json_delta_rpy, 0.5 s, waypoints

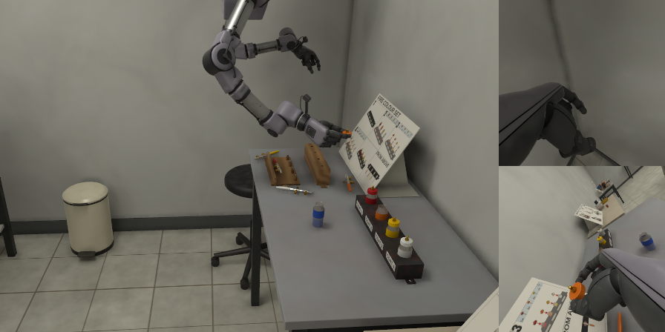R 315 -515 219, 97 4 -22, -1 -98 -19, 15, tips 14 24 124, 22 64 126, 5 45 63, -12 43 56, -28 40 51. L 388 302 253, 36 -30 -88, -64 -77 0, 28, tips 15 -17 125, 23 -76 126, 5 -43 74, -11 -40 66, -27 -38 59. Base. Camera -186 -2069 826, 10 90 -42, 99 -10 1

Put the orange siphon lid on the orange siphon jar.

{"right": {"position": {"x": 0.6, "y": -2.1, "z": 1.1}, "rotation": {"roll": -0.1, "pitch": 0.0, "yaw": 0.1}, "grip": 0.01, "thumb": {"thumb_x": 2.6, "thumb_y": 17.4, "thumb_z": -4.1}, "index": {"index_x": -1.0, "index_y": -17.2, "index_z": -6.4}, "middle": {"middle_x": 0.0, "middle_y": 0.1, "middle_z": 0.0}, "ring": {"ring_x": 0.2, "ring_y": 0.1, "ring_z": 0.0}, "little": {"little_x": 0.4, "little_y": -0.8, "little_z": -0.1}}, "left": {"position": {"x": 0.5, "y": -2.0, "z": -0.4}, "rotation": {"roll": 0.3, "pitch": 0.1, "yaw": -0.3}, "grip": 0.30, "thumb": {"thumb_x": -0.1, "thumb_y": -0.1, "thumb_z": 0.0}, "index": {"index_x": 0.2, "index_y": -0.4, "index_z": 0.0}, "middle": {"middle_x": 0.0, "middle_y": 0.2, "middle_z": -0.6}, "ring": {"ring_x": -0.1, "ring_y": -0.4, "ring_z": -0.1}, "little": {"little_x": -0.1, "little_y": 0.0, "little_z": 0.1}}, "base": {"forward": 24.4, "left": -118.2, "turn_left": -0.3}}
